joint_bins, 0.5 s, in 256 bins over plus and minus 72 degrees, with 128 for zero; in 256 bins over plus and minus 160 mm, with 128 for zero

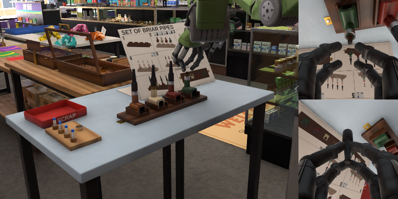R joints 25 -12 57 67 152 131 -22, 511 -314 183, 24 24 -94, -70 71 0, 7, tips 19 -12 146, 18 11 146, -18 5 146, -18 -5 146. L joints -46 16 23 66 135 105 90, 504 -174 135, 35 -8 -93, 21 98 0, 21, tips 18 18 147, 18 -19 147, -18 -18 147, -18 19 147. Torso joints 830. Base. Camera -317 713 401, 72 -61 -32, -66 -75 -3

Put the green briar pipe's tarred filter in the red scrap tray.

128 128 128 128 128 128 128 0 128 128 128 128 128 128 128 128 128 128 128 128 128 128 126 127 130 123 131 1 128 122 128 128 132 128 128 132 128 128 123 128 128 128 128 128
